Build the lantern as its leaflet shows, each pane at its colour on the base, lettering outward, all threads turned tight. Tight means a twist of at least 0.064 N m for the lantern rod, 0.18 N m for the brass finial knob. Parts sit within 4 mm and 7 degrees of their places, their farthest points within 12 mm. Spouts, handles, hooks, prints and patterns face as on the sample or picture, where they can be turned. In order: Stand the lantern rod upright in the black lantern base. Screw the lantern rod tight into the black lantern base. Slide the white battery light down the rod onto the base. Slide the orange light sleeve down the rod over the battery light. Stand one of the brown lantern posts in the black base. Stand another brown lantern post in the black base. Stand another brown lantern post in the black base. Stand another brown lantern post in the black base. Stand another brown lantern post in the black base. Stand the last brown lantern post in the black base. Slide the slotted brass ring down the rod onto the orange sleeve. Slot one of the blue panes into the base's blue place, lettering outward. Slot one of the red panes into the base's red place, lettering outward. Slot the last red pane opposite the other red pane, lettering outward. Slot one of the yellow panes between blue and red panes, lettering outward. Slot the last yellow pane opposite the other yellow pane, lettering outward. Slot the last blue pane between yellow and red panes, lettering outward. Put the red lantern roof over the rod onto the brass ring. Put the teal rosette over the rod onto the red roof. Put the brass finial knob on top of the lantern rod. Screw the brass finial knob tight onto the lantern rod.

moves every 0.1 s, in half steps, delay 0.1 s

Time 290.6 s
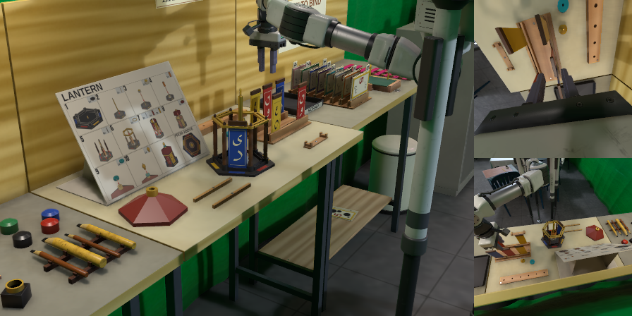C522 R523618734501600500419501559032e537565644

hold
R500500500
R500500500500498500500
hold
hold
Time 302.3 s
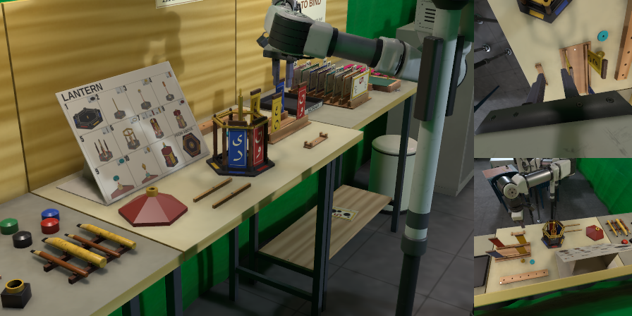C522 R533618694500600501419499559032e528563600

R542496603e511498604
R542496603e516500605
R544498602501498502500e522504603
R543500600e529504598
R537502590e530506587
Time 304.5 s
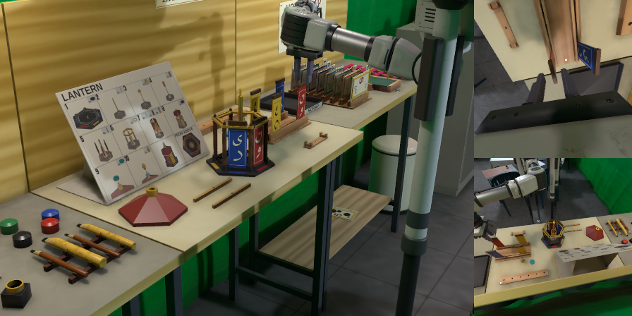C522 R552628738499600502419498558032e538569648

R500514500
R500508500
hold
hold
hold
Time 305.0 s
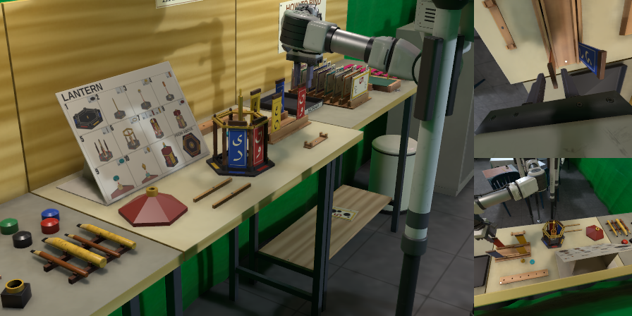C522 R552631738498600502419497558032e538570648

R500500500500500500468
hold
hold
hold
hold
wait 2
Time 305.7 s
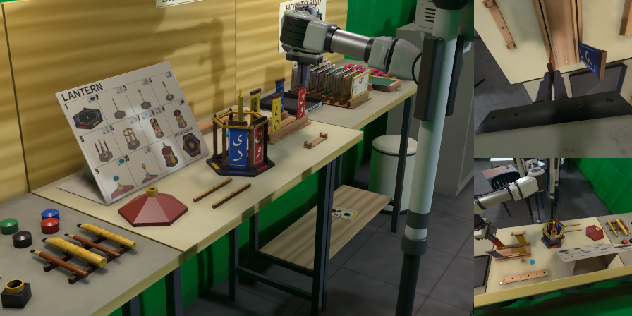C522 R552631738498600502419497558007e538570648

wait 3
R500484500
R500466500
R500450500
R499440498500498500500e506468498
R494422492500490500500e506456491
R487406482500482500500e505450486
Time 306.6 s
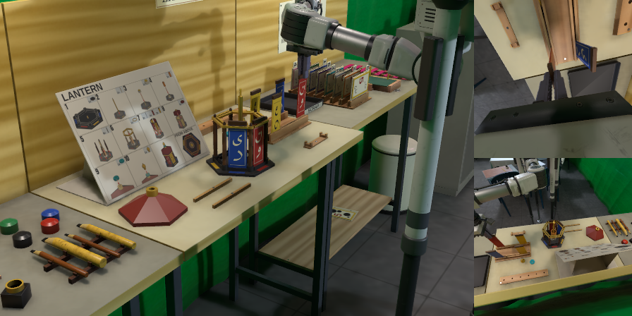C522 R552622738498600503419497558007e539566647

R474402469500466500500e500448470
R465408456500448500500e497448460
R454418442499432498500e493450448
R447428432499422498500e490454437
R439440426499414498500e490458430
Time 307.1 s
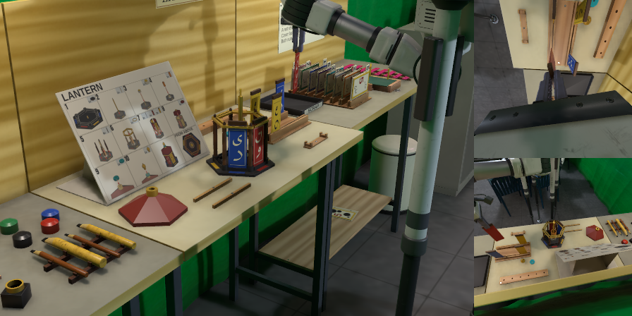C522 R545599729498600502403497525007e538553638

R437452422499408498500e487476430
R434462419499404498500e484492429
R432470416499402498500e488488424
R431478414500400500500e495478424
R432484416500400500500e492496426
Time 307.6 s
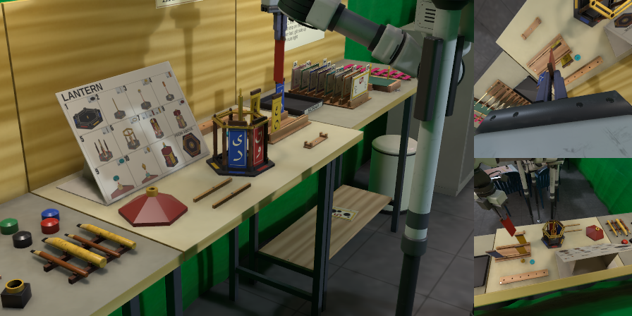C522 R529587708499600501416499445007e535547619

R432490416500402500500e491506432
R432494416499402498500e498498431
R432498416499400498500e507486432
R432502416500400500500e501506434
R432510416500400500500e499516436
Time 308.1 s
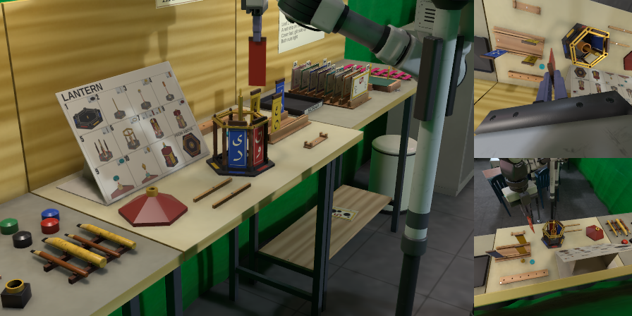C522 R509584684500600500500500400007e534545597

R433518418500404500500e503510440
R440522427500414500500e507500450
R452526439500426500500e507502460
R464528455500446500500
R476526471498464501500
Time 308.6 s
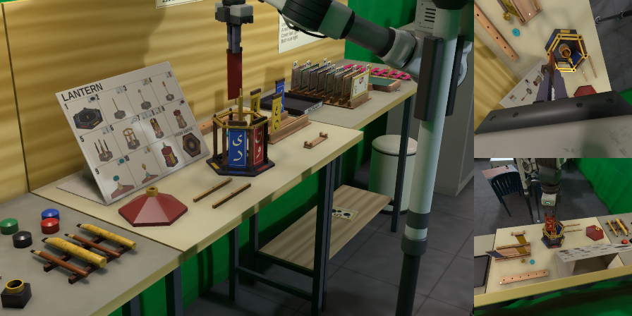C522 R495589667500600501566501425007e535547587

R485522484498480501500
R493520490500490500500
R498512497
hold
hold
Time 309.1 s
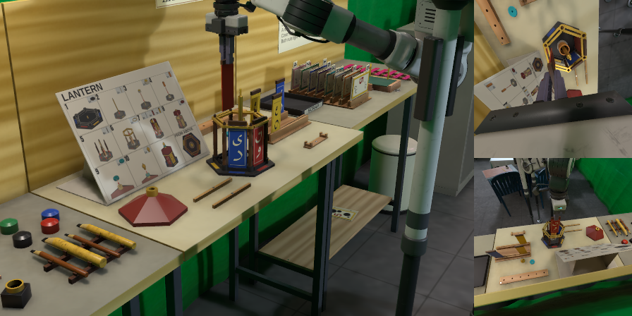C522 R491594662500600501579501438007e535549583

R500500500
hold
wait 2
R492500506500498500500
R484502509
R480504510
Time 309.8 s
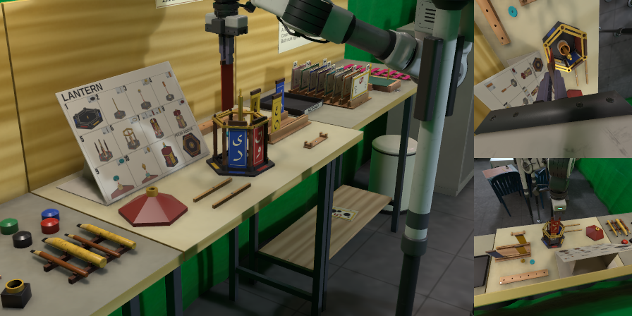C522 R490594663500600501579501439007e535549584

R482504509
R489506506
R497510502
R500512500
R500514500
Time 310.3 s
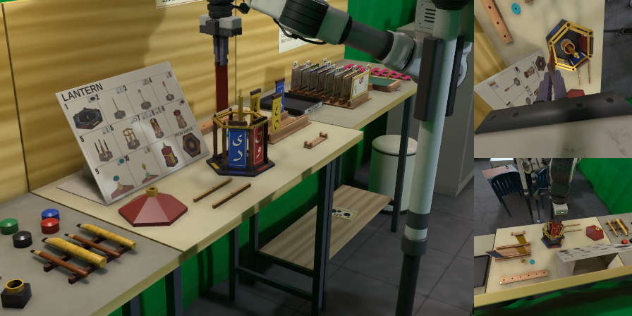C522 R487596664500600501579501439007e533551587

R500514500
R500514500e502498496
Re502498496
hold
R500500500500498500500
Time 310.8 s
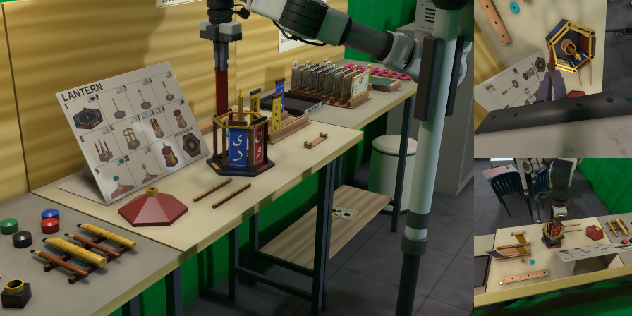C522 R487599664500600501579501439007e533551587

hold
hold
R500512500
R500528500
R500552500
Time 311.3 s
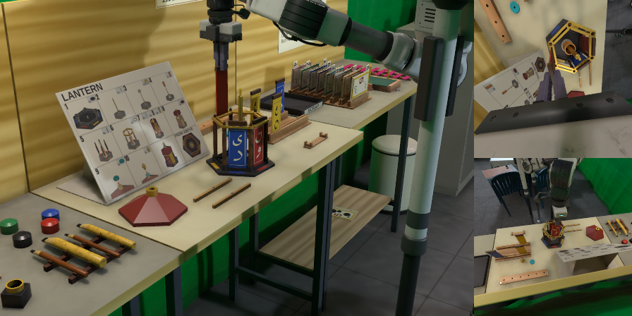C522 R487600664499600501580501440007e533552586

R502570499e493526490
R503582500e493530490
R503582500e491534492
R501572502e492534493
R500556500e495526494
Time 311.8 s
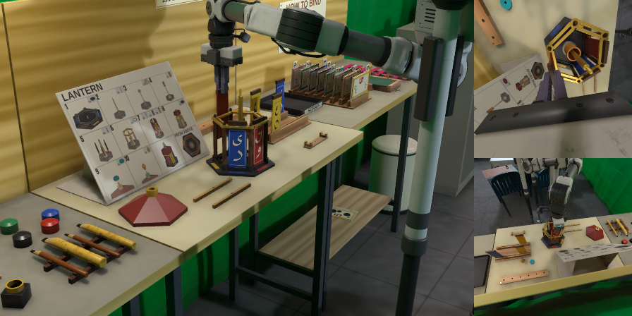C522 R487617664500600501580501440007e531559585

R500536500
R500522500
R500514500
R500512500
hold
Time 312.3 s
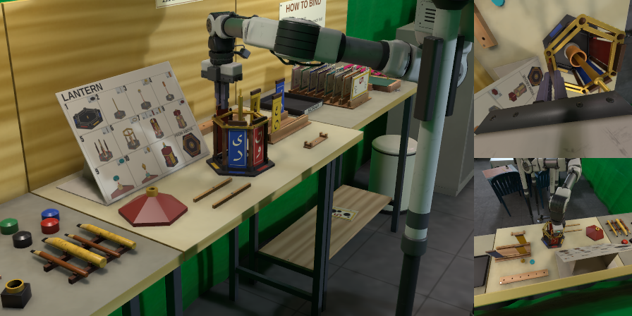C522 R487627664500600501580501440007e530564584

hold
hold
R500506500
R500514500
R500518500
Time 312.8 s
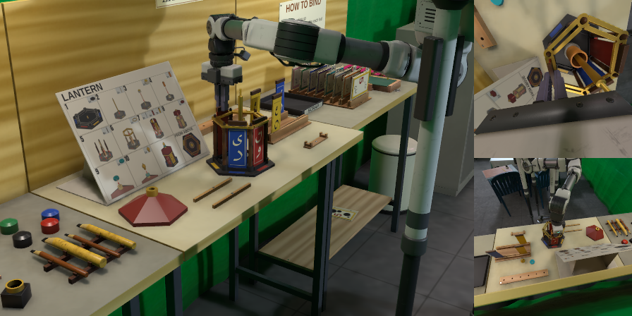C522 R487629664500600501580501440007e530565584

R500514500500500500513
R500508500
hold
hold
hold
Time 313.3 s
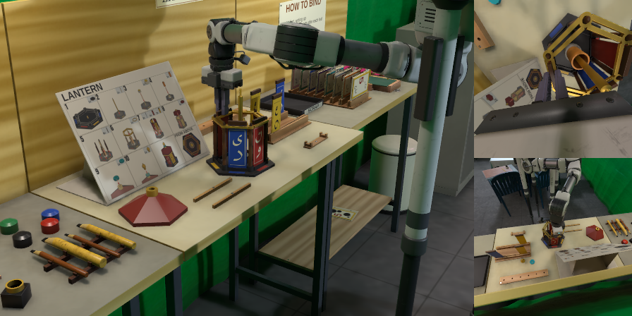C522 R487631664500600501580501440016e529566584

hold
hold
hold
hold
R500486500
R501470502
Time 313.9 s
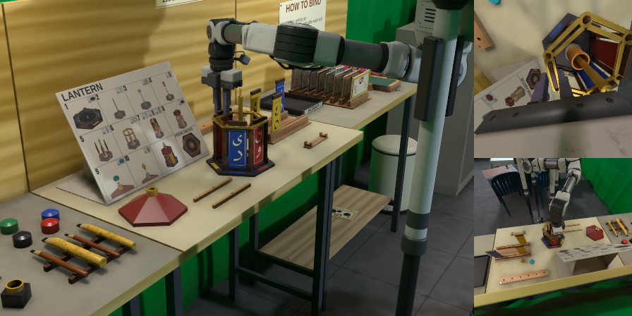C522 R487631664500600501580501440020e529566584

R508458514
R517458532500500500512e501474524
R527464560e498474544
R536474581e496482561
R542482593500498500500e494490569
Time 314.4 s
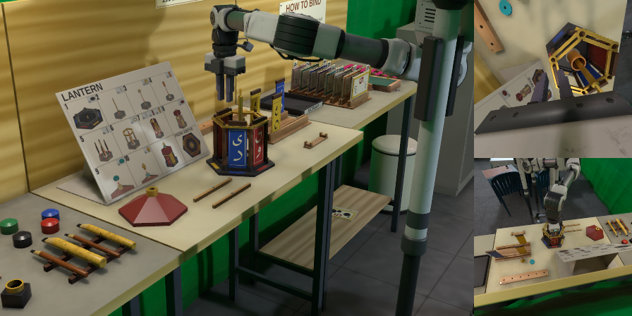C522 R490622671499600501580501440020e529561589

R544484595e495494574
R546488595500498500500e498498577
R545490594500498500500e502498579
R544494595e507496582
R541494592501498502500
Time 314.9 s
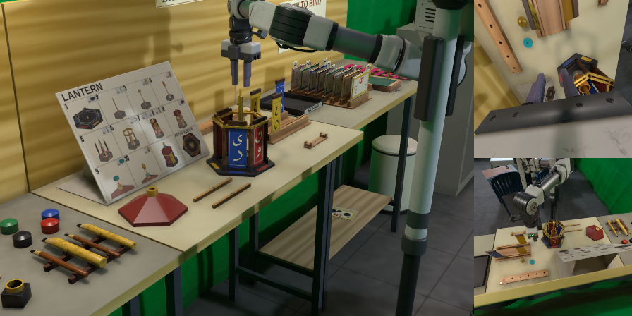C522 R502618695500600501581501441032e529560608

R536498578
R530502563500498500500
R522504546
R517506532
R511508522
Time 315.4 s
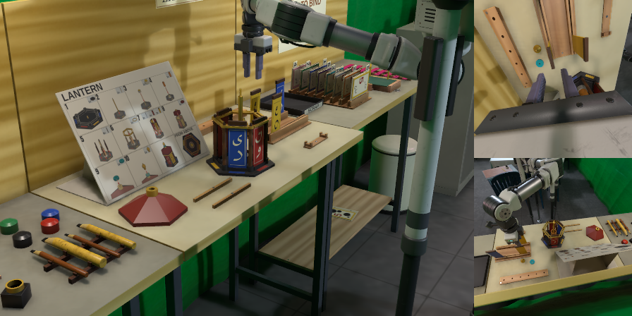C522 R511618714500600501581501442032e531561625

R506508515
R503506510
hold
hold
hold
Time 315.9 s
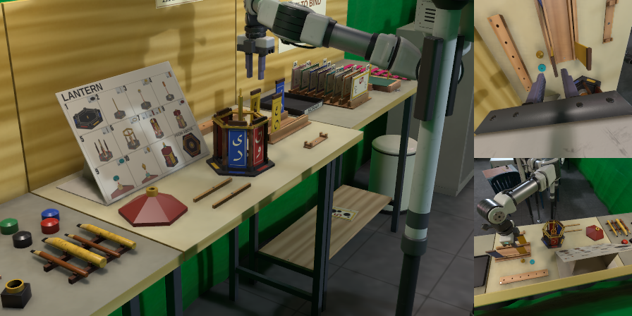C522 R512619718499600501581501442032e532562629

hold
R500512497501500502500
R502524496
R501538494502500503500e494510489
R502544496502502503500e494512492
R500538497e495512494
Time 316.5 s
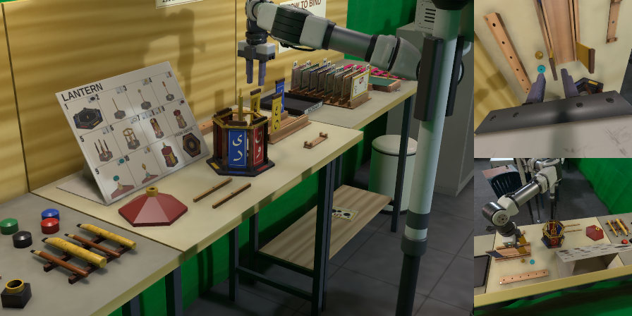C522 R512625717498600502581503442032e531563627

R500528500
R499520498
R500516500
hold
hold
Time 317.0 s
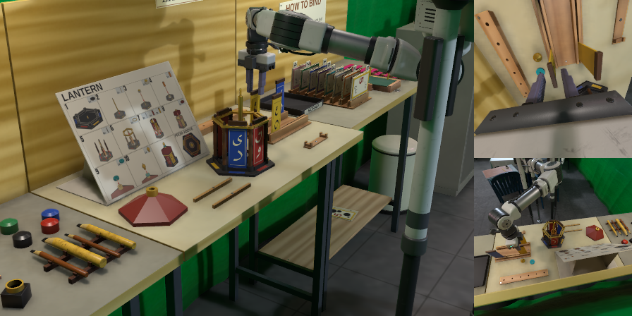C522 R512631717497600503581504441032e530566626

hold
hold
hold
R500500500500500500468
hold
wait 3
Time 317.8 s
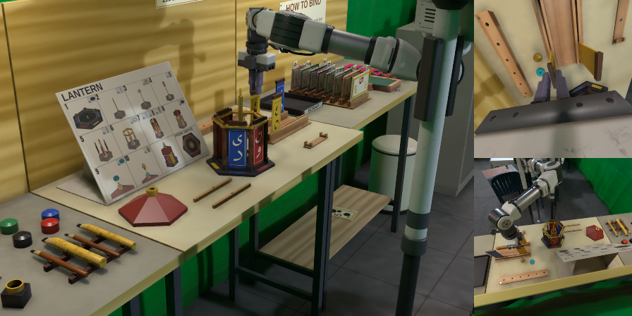C522 R512631717497600503581504441008e530566626

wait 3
R500486500
R500470500
R500454500
R495446496500504500500
R477442482500520500500e503474490
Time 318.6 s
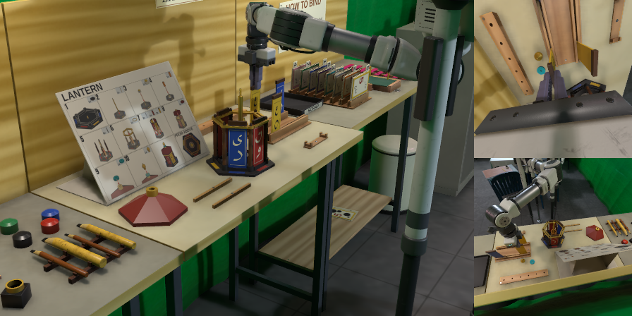C522 R513626717497600503581504441007e530564626

R458440467500538500500e500474477
R447438452499554498500e499480468
R441438444499564498500e498484464
R440440437498570501500
R444440432498572501500
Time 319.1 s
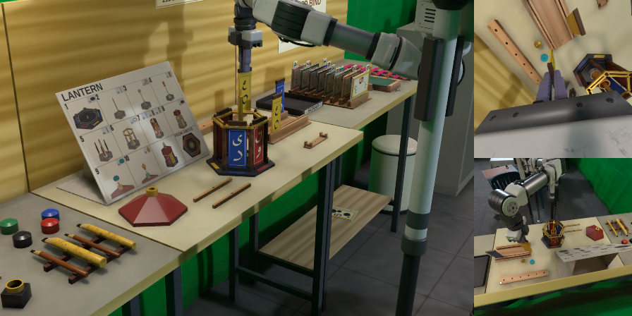C522 R502610708499600503555503416007e530559620

R452442426497574500500
R457444422497578500500e501482454
R463446418498580501500e502480449
R471446414500580500500e504482442
R480452407499582498500e504488435
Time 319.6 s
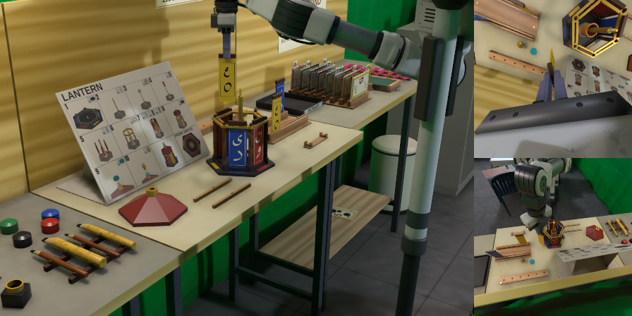C522 R490595688499600502490502401007e530555608

R486458405497584500500e507490430
R496468401498584501500e508496421
R506480401498582501500e510502417
R510500407497574500500e512512416
R514520422499562498500e511520424
